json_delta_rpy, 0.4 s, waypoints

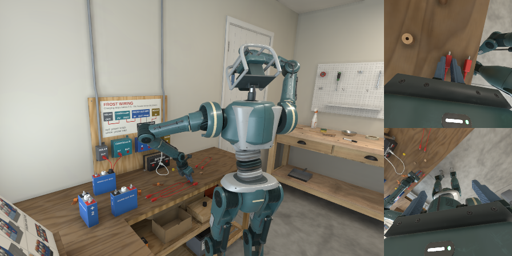R 337 -103 638, 0 0 -100, 0 -100 0, 110. L 295 238 18, 20 -42 -88, -89 -45 1, 14. Base. Camera -898 559 654, 94 -26 -22, -26 -97 3

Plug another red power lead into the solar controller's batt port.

{"left": {"position": {"x": -0.1, "y": 1.4, "z": 7.0}, "grip": 0.00}}
